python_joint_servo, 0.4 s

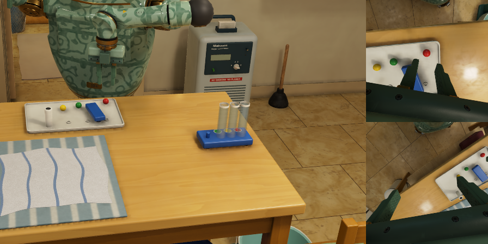R joints 150 39 -90 108 -95 132 -154, 380 -158 304, 0 0 -100, 0 100 0, 110. L joints 128 34 -103 122 136 -96 118, 416 112 92, 1 0 -100, -8 100 0, 32. Torso joints 216. Base. Camera 2200 564 938, -88 -9 -47, -14 99 7
right.servo_j([2.610, 0.684, -1.577, 1.886, -1.656, 2.308, -2.685])
right.gripper.move(0.110)
left.servo_j([2.234, 0.594, -1.801, 2.135, 2.375, -1.679, 2.067])
left.gripper.move(0.032)
torso.move(0.216)
base.move(0.000, 0.000, 0.000)

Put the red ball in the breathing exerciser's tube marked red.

right.servo_j([2.613, 0.684, -1.577, 1.884, -1.656, 2.311, -2.687])
left.servo_j([2.139, 0.594, -1.813, 2.152, 2.261, -1.644, 2.083])
torso.move(0.215)
